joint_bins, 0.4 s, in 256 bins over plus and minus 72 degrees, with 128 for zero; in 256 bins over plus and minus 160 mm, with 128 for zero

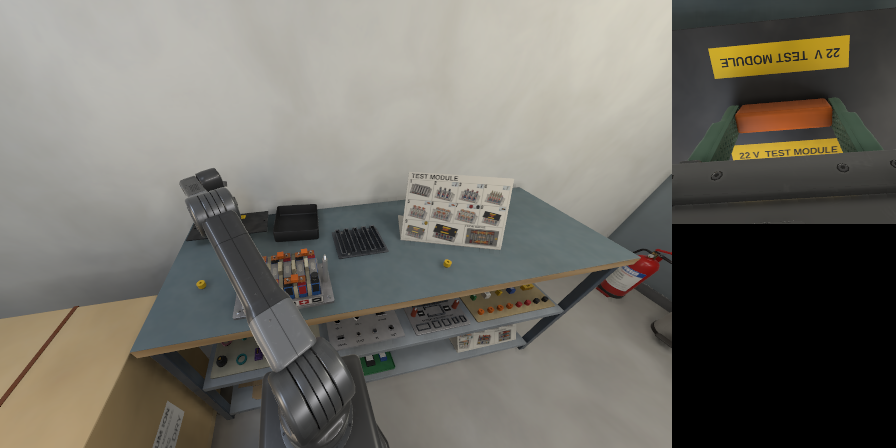R joints -28 75 20 -4 78 29, 793 302 72, 14 0 -99, 0 -100 0, 80. Torso joints 530. Base. Head -11 38. Camera -81 -14 684, 77 -15 -62, -19 -98 0

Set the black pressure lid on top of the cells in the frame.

129 99 170 128 115 128 162 128 128 128 128 128 128
